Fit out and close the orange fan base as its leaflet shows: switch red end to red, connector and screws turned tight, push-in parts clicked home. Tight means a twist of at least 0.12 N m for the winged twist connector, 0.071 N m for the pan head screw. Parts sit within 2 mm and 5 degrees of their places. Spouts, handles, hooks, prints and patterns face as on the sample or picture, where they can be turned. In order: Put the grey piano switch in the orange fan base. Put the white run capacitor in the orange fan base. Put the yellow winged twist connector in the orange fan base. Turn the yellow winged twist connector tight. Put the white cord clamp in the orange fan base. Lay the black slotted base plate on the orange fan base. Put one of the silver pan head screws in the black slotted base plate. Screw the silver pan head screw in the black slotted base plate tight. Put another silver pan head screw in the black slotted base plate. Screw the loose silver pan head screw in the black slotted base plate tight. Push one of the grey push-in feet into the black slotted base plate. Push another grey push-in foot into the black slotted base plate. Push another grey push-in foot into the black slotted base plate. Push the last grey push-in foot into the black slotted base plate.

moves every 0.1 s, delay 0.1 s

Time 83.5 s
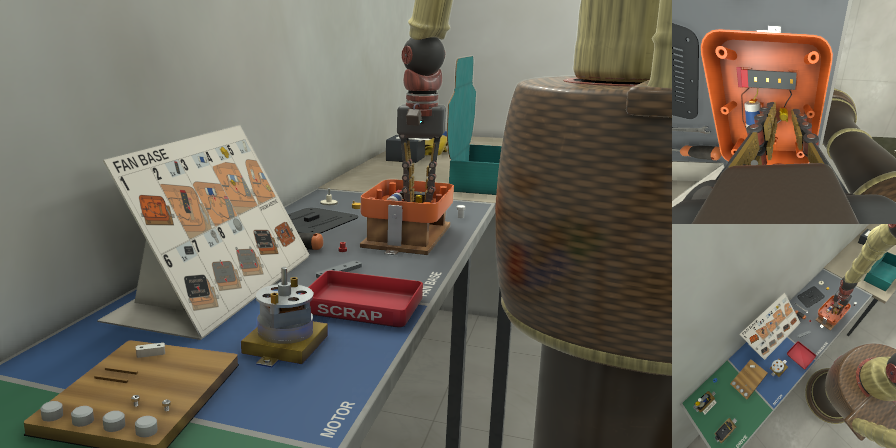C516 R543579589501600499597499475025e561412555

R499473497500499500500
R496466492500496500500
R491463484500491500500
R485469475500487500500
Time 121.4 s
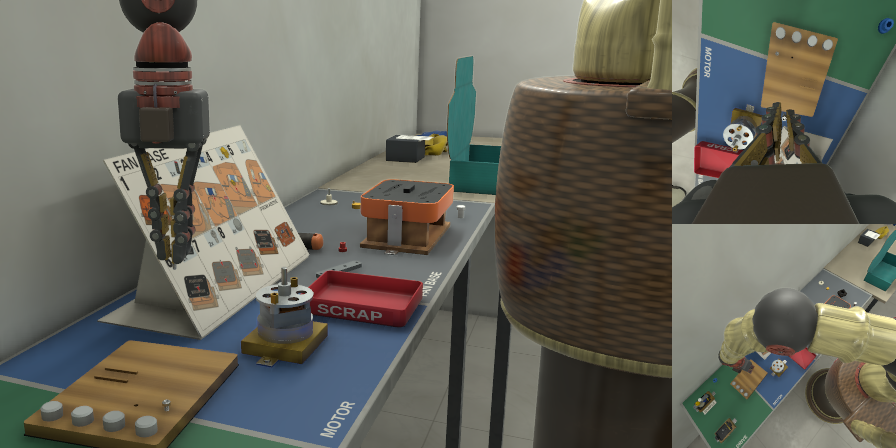C516 R455561448500600499400500500007e518407464

R517498556501497500500
R517498555501497500500
R517499556501498500500
R517499556501498500500
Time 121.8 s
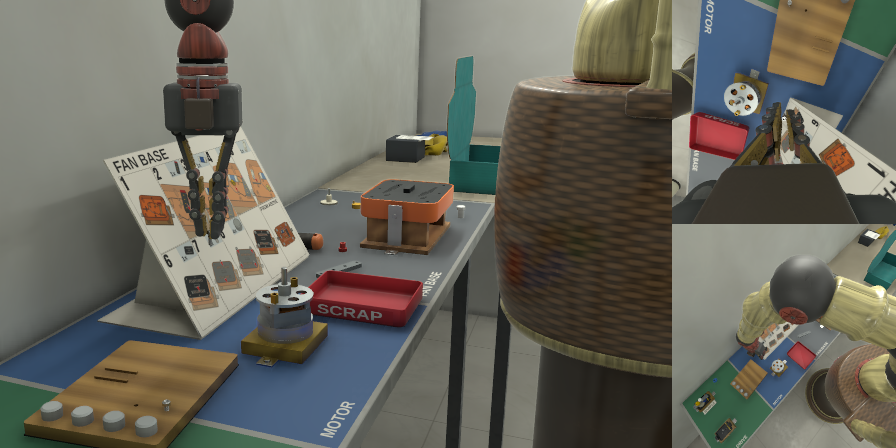C516 R461561471500600499400500496007e520404477

R517499556501497500500
R517499556
R517498557501498500500
R518499557501497500500
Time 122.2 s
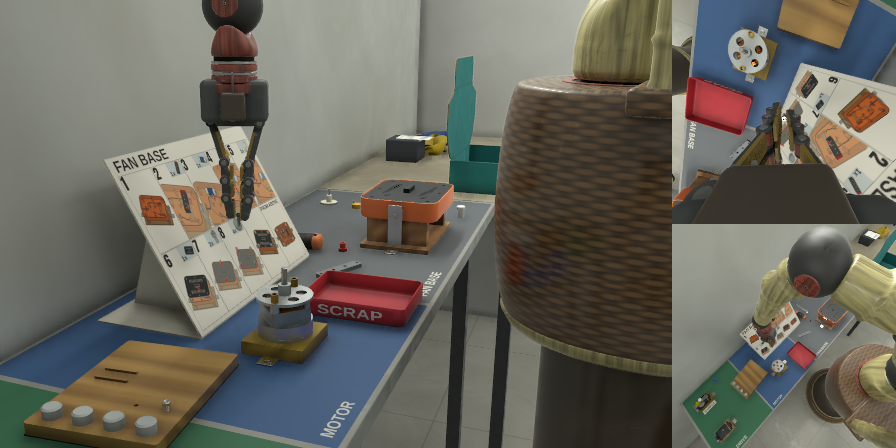C516 R467561495500600499400500493007e523402491

R518499556
R518498556501498500500
R519498556502497499500
R521498555502497499500
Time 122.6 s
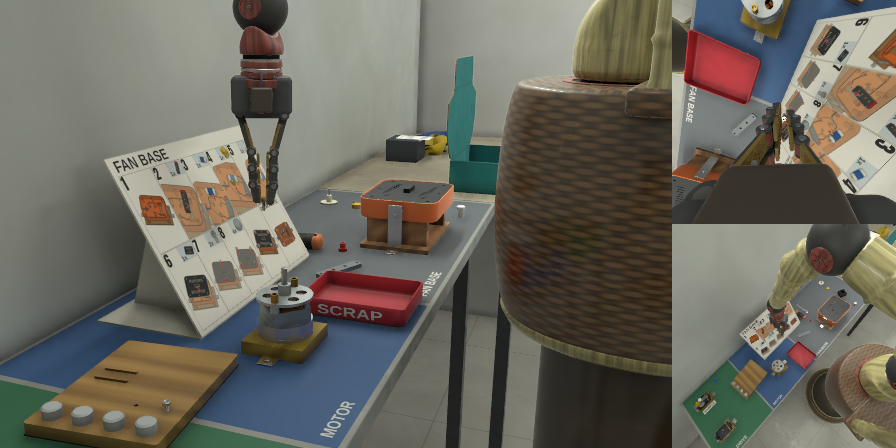C516 R474561518500600499401500489007e527402505

R522499554501497500500
R524499554501497500500
R525499554501497500500
R527498553501498500500
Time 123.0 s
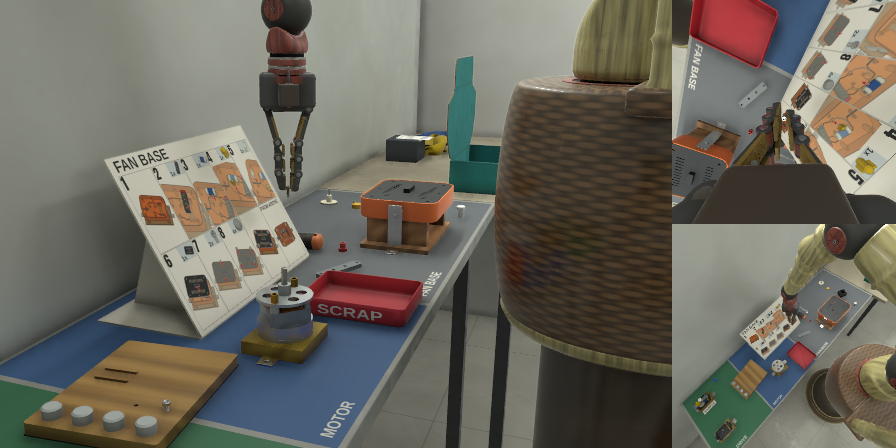C516 R483562541500600499401500485007e532402518

R529498551501498500500
R531498550501498499500
R533499549501498499500
R536499547501498500500
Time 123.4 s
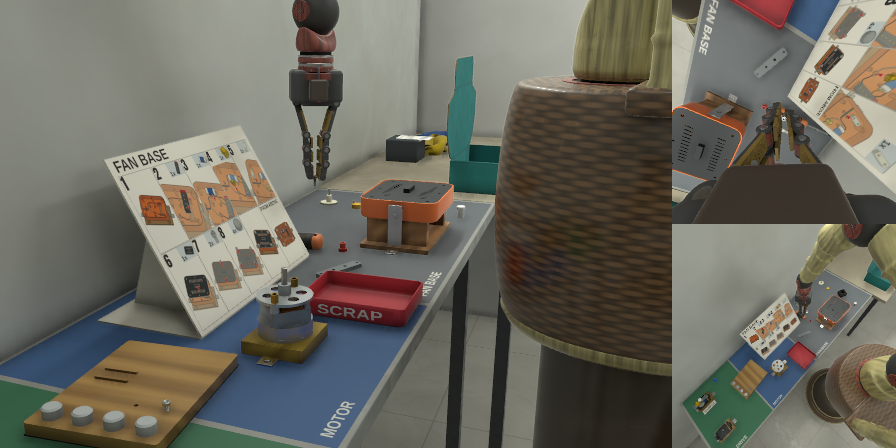C516 R494561563500600499402500482007e539403530

R538499545501498500500
R539498544501498499500
R540498543501497499500
R540499542501497499500
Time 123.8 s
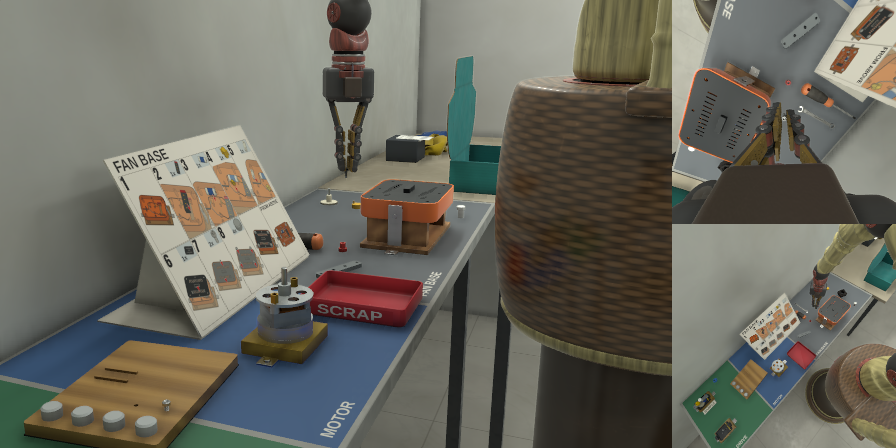C516 R509562582500600499402500478007e549404541

R537501539501497499500
R527509528
R516516517
R507518506
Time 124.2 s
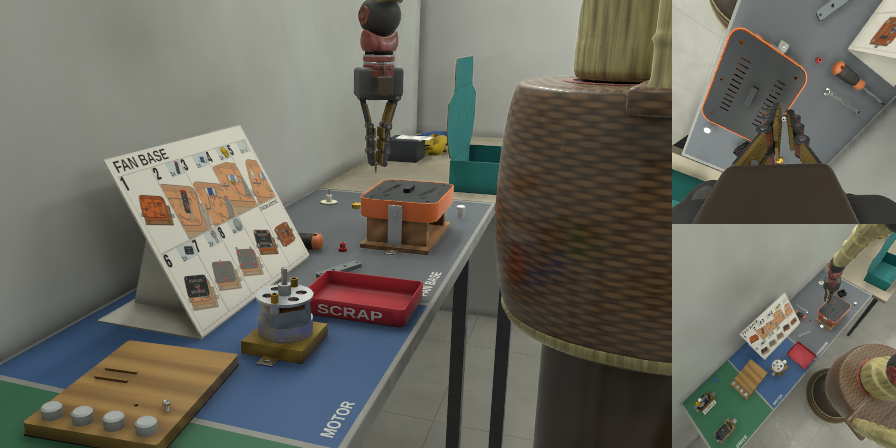C516 R523564596500600499403500475007e555408550

R501513501
R500506498
hold
hold
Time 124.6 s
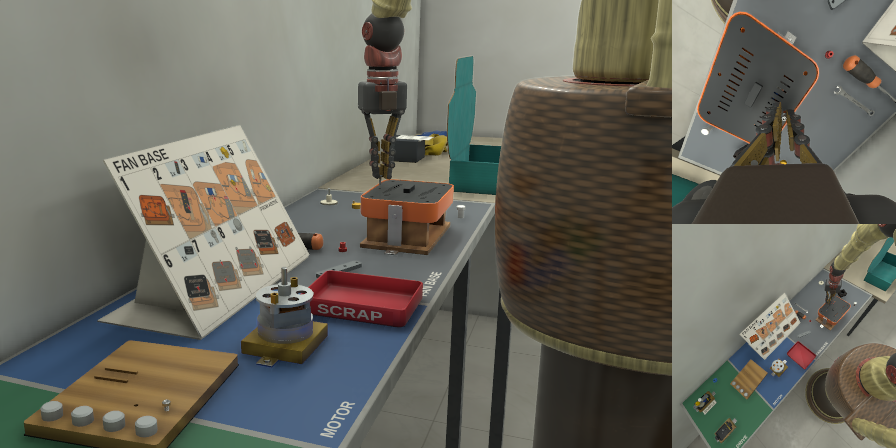C516 R523570598501600500403501475007e554411551

hold
hold
R499498498
R499498497
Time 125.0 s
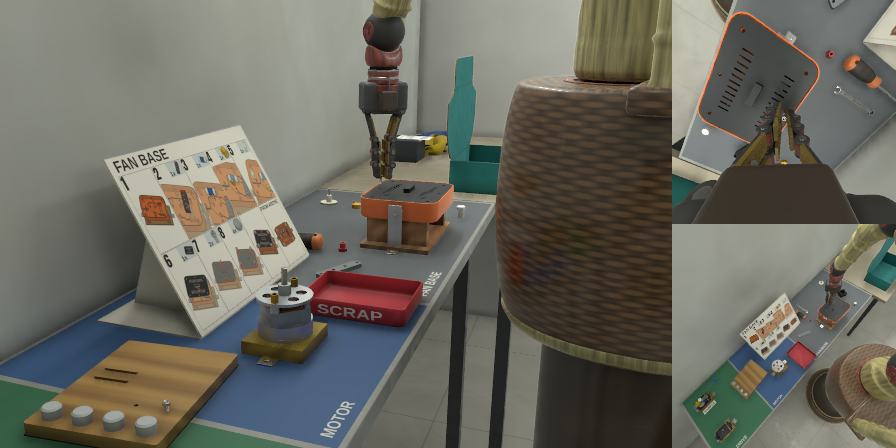C516 R524570598501600500403501475007e554411551

hold
hold
hold
R501499499500495500500
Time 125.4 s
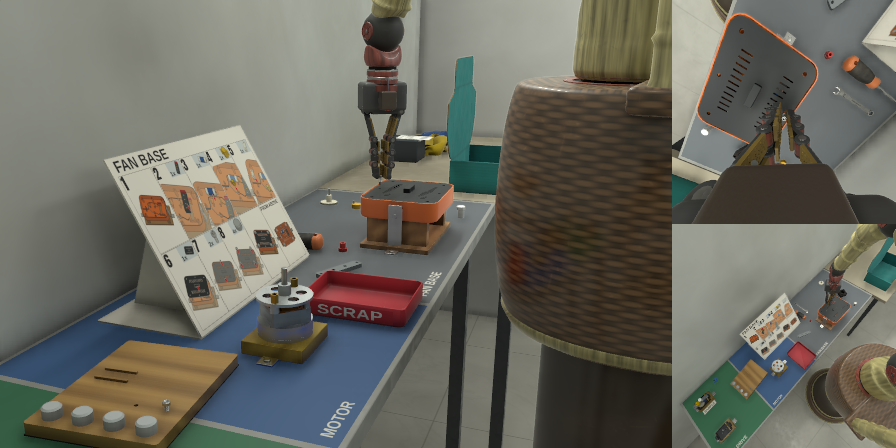C516 R523569597501600500403501475007e554410551

R501500500500491501500
R501501500500490501500
R501503499500492500500
R501505499500495500500
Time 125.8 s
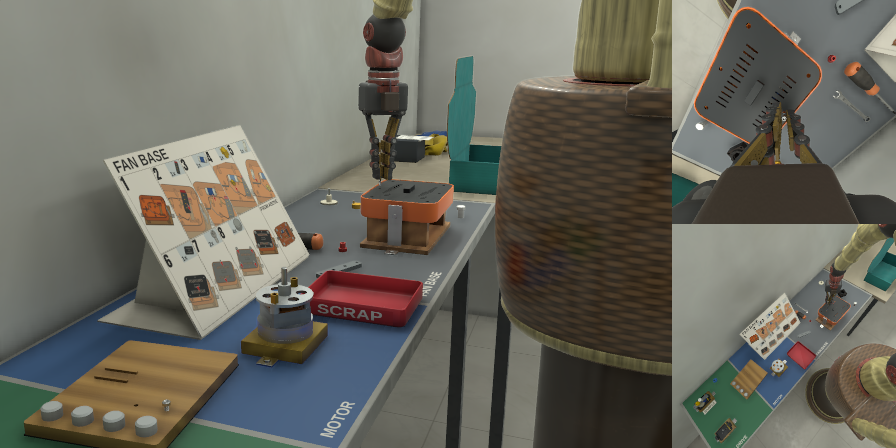C516 R524570598500600499407500464007e554411552

R500505499
R500503499
hold
hold
